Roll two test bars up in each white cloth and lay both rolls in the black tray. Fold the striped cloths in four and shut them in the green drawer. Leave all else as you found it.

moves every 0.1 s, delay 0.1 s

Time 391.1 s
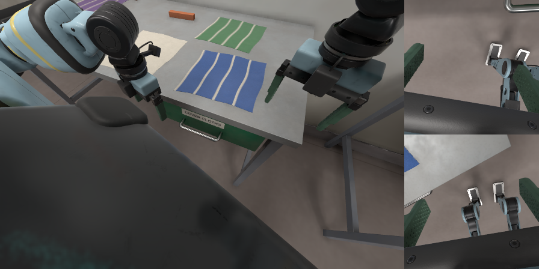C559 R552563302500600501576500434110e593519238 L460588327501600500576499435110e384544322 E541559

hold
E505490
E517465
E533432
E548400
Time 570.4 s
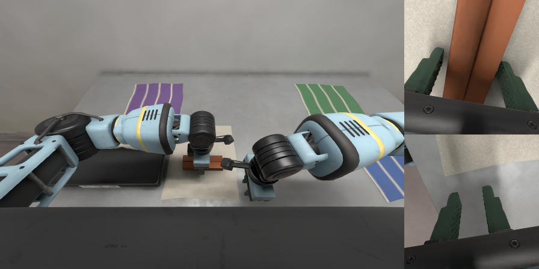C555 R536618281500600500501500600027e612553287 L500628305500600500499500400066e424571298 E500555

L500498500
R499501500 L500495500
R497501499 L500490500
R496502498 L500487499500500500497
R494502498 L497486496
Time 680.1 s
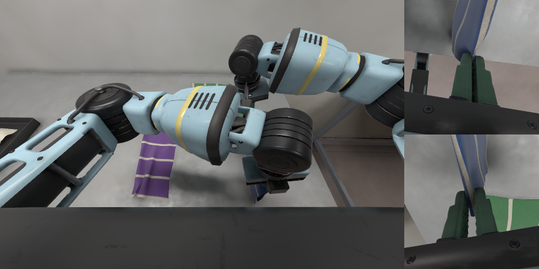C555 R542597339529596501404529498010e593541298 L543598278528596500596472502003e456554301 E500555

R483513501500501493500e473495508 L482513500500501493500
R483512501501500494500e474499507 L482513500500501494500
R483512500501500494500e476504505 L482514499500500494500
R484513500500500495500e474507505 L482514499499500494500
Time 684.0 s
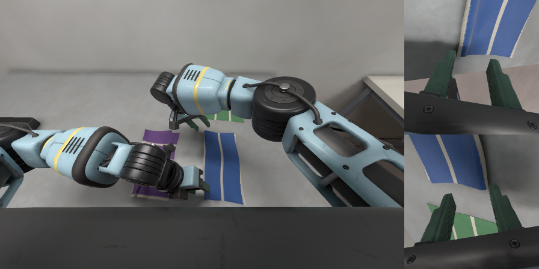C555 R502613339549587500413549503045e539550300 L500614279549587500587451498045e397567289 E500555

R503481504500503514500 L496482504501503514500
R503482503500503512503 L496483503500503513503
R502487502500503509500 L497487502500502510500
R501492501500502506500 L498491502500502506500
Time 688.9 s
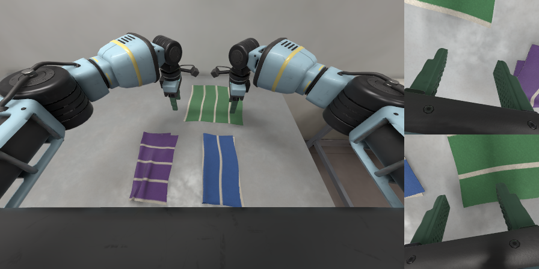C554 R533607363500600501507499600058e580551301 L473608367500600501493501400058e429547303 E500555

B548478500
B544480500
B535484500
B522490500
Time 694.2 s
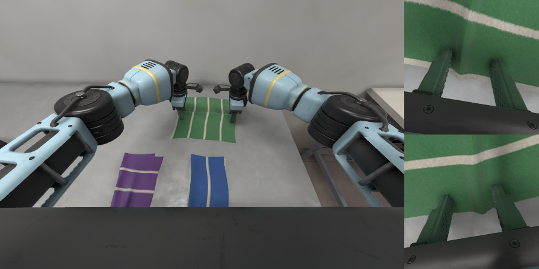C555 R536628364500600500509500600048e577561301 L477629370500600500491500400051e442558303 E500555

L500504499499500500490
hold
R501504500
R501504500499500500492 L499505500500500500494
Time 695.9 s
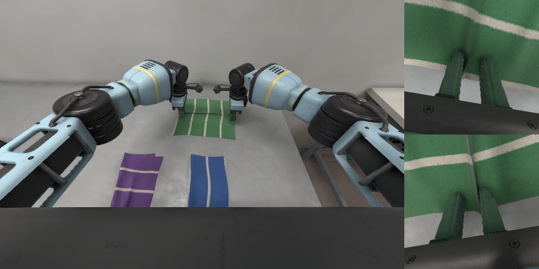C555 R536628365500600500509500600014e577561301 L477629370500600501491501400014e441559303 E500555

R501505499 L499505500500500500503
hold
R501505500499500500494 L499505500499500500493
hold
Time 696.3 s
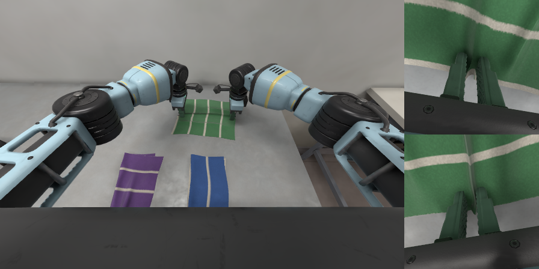C555 R536628364500600500509500600010e578561301 L477629370500600501491501400014e441559303 E500555

hold
L499504499500500500504
R501504499500500500495 L499505500500500500495
hold
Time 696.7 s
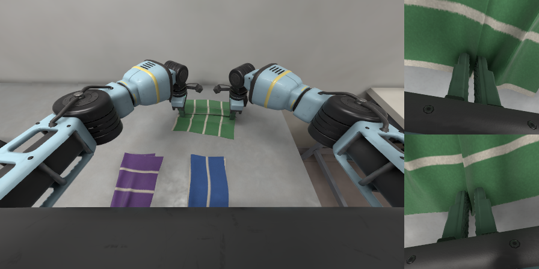C555 R536627365500600500509500600005e578561301 L477629370501600500491501400009e441559303 E500555

R502505500
hold
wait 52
R502503500 L499503499
R501501500499500499500 L499500499
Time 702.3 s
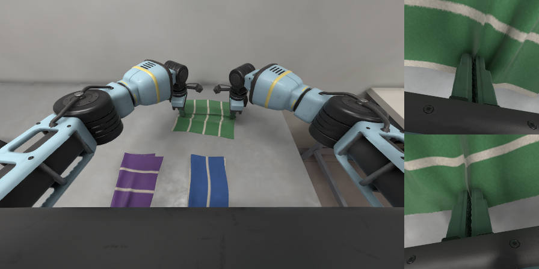C555 R536627364499600500509500600003e578561301 L477629370501600501491501400003e441559303 E500555

R501497500 L498496500499500501500
R501491500 L499491500
R501486500 L500486500
R500483500 L500482499500501501500
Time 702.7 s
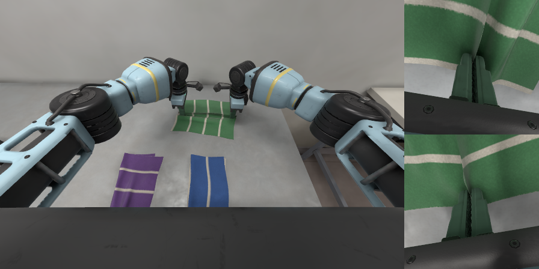C555 R536625364500600500509500600003e578560301 L477626369500600500491500400003e441557303 E500555

R499478499 L500478499
R499474499 L500475498
R500472498 L500471498
R500470497 L499469498
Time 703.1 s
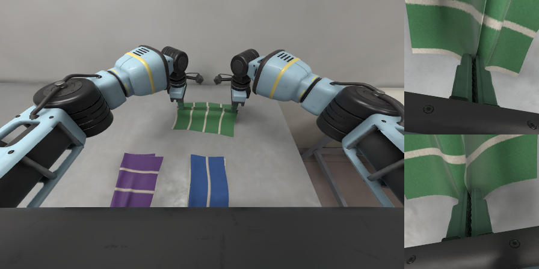C555 R536615364500600500509500600003e580556301 L477616369500600500491500400003e437553303 E500555

R500469497 L500469497
R500468498e502482501 L500468497e494481502
R500468498e501482502 L500468497
R500468498e502482501 L500469497
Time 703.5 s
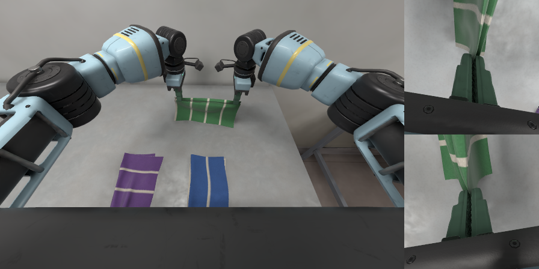C555 R536601363500600500509500600003e582550301 L477602368500600500491500400003e434546304 E500555

R500473498 L500473498
R500477498 L499477499
R500484499 L499484499
R500490500 L500490499
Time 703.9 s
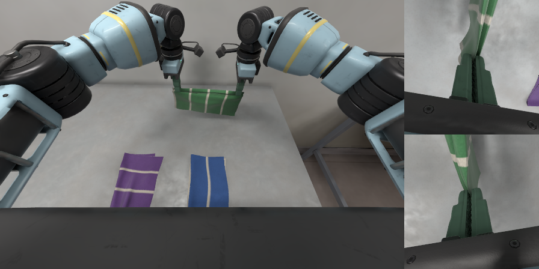C555 R535589362500600500509500600003e583543302 L477590367500600500491500400003e433539304 E500555

R500496500
hold
hold
hold
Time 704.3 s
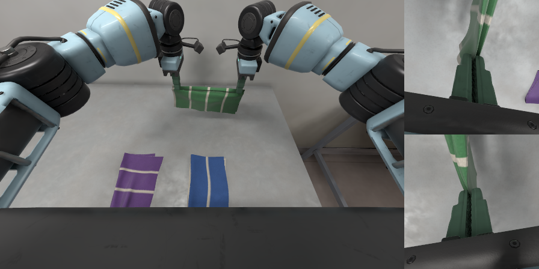C555 R536587362500600500509500600003e583542302 L477588367500600500491500400003e433538304 E500555

hold
hold
hold
hold
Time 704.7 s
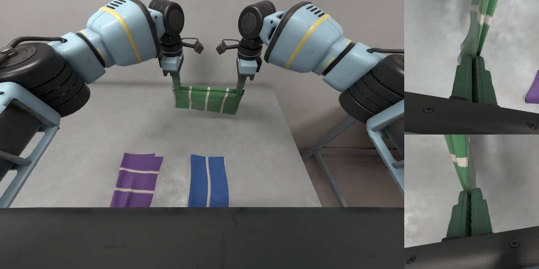C555 R536587362500600500509500600003e583542302 L477588367500600500491500400003e433538304 E500555

hold
hold
hold
hold
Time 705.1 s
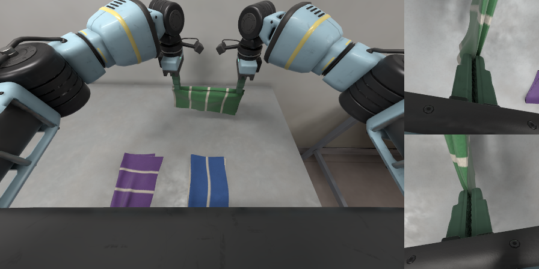C555 R536587362500600500509500600003e583542302 L477588367500600500491499400003e433538304 E500555

hold
hold
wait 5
B497499500
B486496500
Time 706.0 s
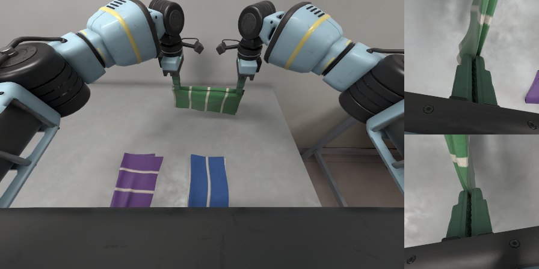C555 R536587362500600500509500600003e583542302 L477588367500600500491499400003e433538304 E500555

B472491501
B459487501
B451484502
B450484502
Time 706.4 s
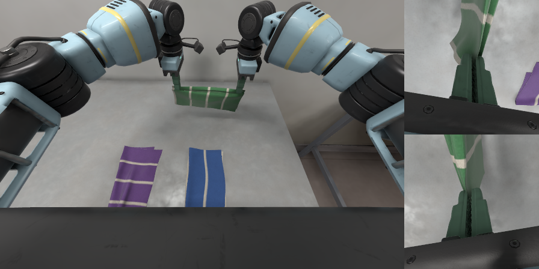C555 R536588361500600499509501600003e583542301 L477589367500600499491499400003e433538303 E500555

R500500500 B455485501
B466489501
B480494501
hold
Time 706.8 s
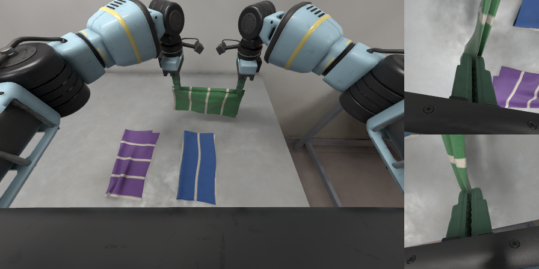C555 R535587362500600500509500600003e583542303 L477588367500600500491500400003e432538305 E500555

hold
hold
hold
hold
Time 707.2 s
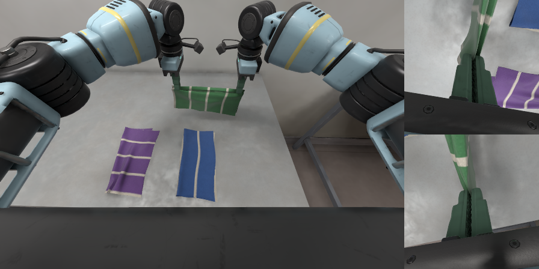C555 R536588361500600499509501600003e583542301 L477589367500600499491499400003e433538303 E500555

hold
hold
hold
hold
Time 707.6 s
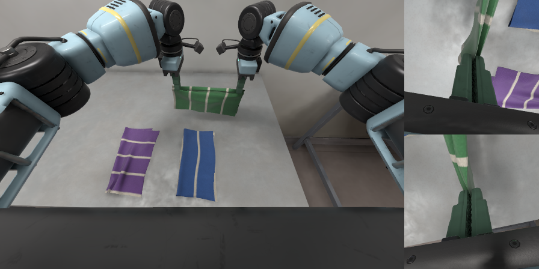C555 R536587362500600500509500600003e583542302 L477588367500600500491500400003e433538304 E500555

hold
hold
R501500500500498500500 L502500496500498500500
R503500499499496500500 L505500491500496500500
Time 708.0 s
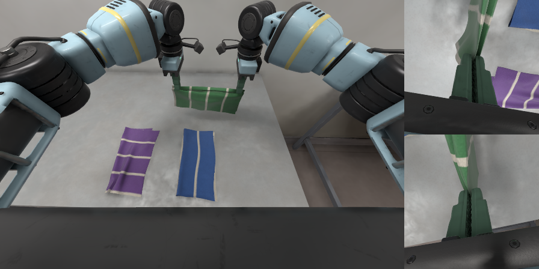C555 R536587362500600500509500600003e583542302 L477588367500600500491500400003e433538304 E500555

R506500497499493499500 L510500484499494499500
R509500495499490499500 L515499478498491499500
R511499494498488499500 L518499472498487499500
R512499494498486499500 L521500467498485499500
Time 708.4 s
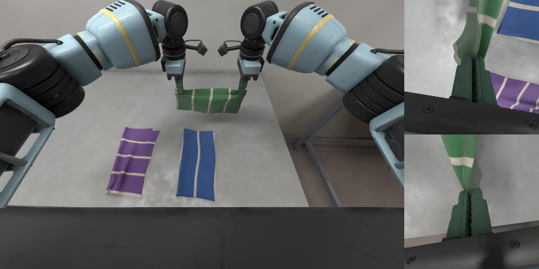C555 R538587360501600499498501600003e585542301 L481588360501600499500499400003e429539304 E500555

R512499494498485499500 L522500465497485499500
R512499494497485499500 L522499465497485499500e497500500
R513499494497485499500 L523499466497485499500e497499499
R513499494497485499500 L523499466497484499500e499500499
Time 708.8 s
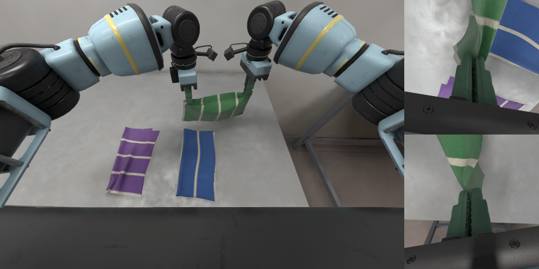C555 R543587358503600495477505597003e589542300 L490588346503600496523495403003e426539303 E500555

R513499494497485499500 L523499465497484499500e502502500
R513499494497485499500 L522500465497485499500e502502500
R513500494497485499500 L522501465497485499500e505502501
R512499495498485500500 L522499466497485499500
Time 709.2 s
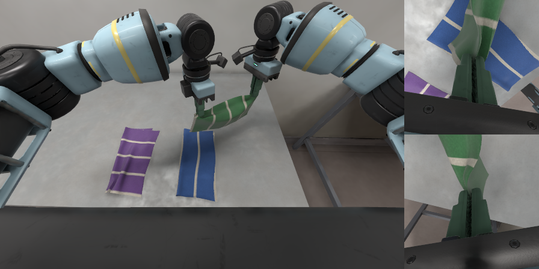C555 R549587355506599492455510589003e592541299 L500588330506600493544491411003e427540304 E500555

R512500494498485500500 L523499468497485499500
R512500493497485499500 L525500469497485499500
R511501493498485497500 L528501472498485498500
R510501493499486497500 L530501475499485496500
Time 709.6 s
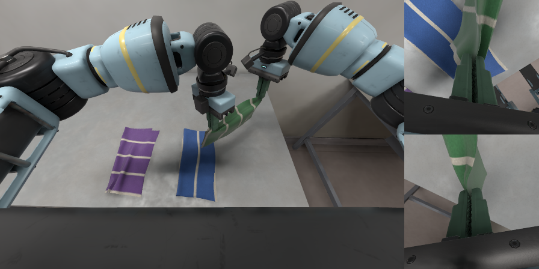C555 R554586352509599490436513576003e596541297 L511587316509599490563487424003e431540304 E500555

R509502492499486496500e507495497 L532502477499485496500
R508502492499485495500e507490496 L533502479499485495500
R508502492499485496500e506489497 L533503480499485495500
R508503492498486496500e506494497 L533503480499486495500
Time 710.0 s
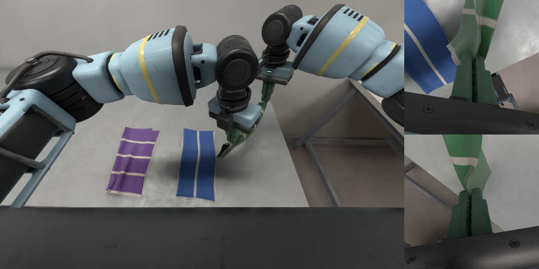C555 R558587349517598492422519560003e599539296 L525588306517598492578482440003e439542304 E500555

R509502492498486495500e506496497 L534503479498486495500e522501498
R508502492498486495500e504497498 L534502480498485495500
R507501492498486495500e504491497 L534501480498485494500
R508503491497486495500e504489497 L533503480498486494500
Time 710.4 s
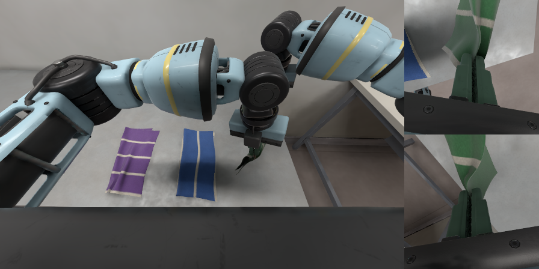C555 R562588346526596494413526541003e602537294 L539589297525597494587475459003e449543303 E500555

R508502492497486495500 L534502480497486494500
R508503492496486495500 L534503480497486495500
R507503492496487495500 L531503481497487495500
R505504493497488495500e501494499 L527504483497488494500
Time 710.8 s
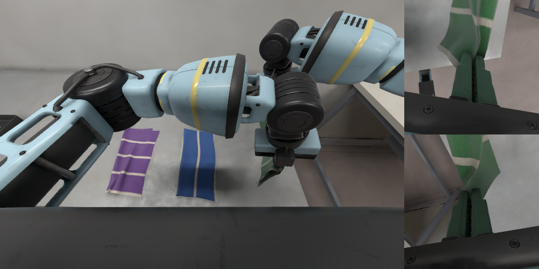C555 R565590342534594496408534520003e604535293 L554591288534594496592466479003e460545301 E500555

R500506495498490496500e497491501 L518506487497490495500
R494508496498492496500e493494503 L508509490498492495500
R488511498499495496500e488499506 L497512494499495496500
R484514500499497497500 L490514498499497497500
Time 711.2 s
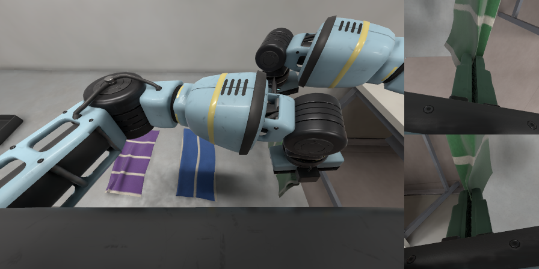C555 R565592339541591498409541505003e603532293 L562593282541591498591459495003e465548299 E500555

R483516500499499497500 L486515500499498497500
R483516500500499497500 L485515500500499497500
R482515500501499498500 L484515500500499497500
R482515500501499498500 L483515500
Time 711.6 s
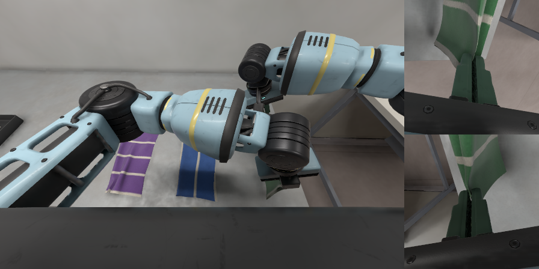C555 R558599339546589499411546502003e596535297 L557599281546589499589454498003e458553301 E500555

R482515500500499497500 L483515500499499498500e479508503
R482515501500499497500 L483515500499500497500
R482515500500500497500 L482515500500500497500
R482514500500500497500 L482515500500500497500
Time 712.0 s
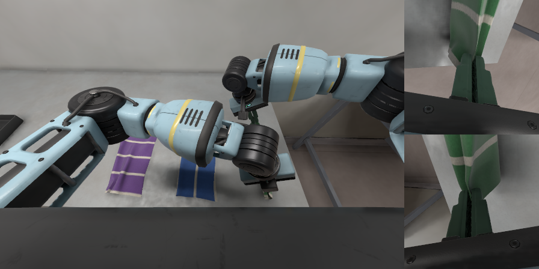C555 R550605339549587500413549501003e587539300 L550606281549587499587451499003e449557302 E500555

R482514500 L482515500500500497500
R482515500500500498500 L482515500500500497500
R482515501500500497500 L482514500500500497500
R482515500500499497500 L482514500500500498500
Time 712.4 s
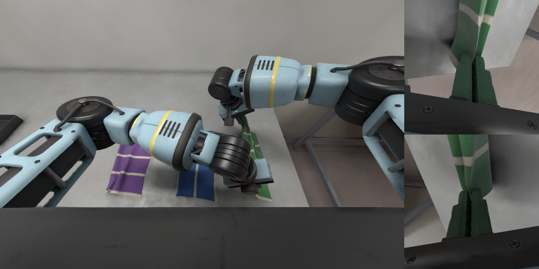C555 R542611339552585499415552501003e578543303 L542613281553585499585447499003e438563301 E500555

R482514500501499498500 L482514500500500498500e478507497
R483513500501500498500 L483514500500500498500
R483512501500500498500e476507501 L483513500499500498500
R484512500500500498500e477507500 L484512500
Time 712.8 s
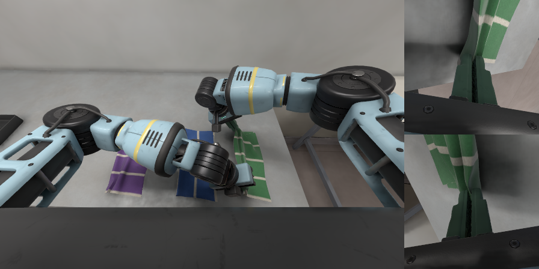C555 R535618339555583500417555501003e568548304 L534619281556583500583444499003e429567300 E500555

R486510500e482507499 L486510500500500499500
R488509500 L489509500500500499500
R492507500 L492507500500500499500
R495504501 L495504500
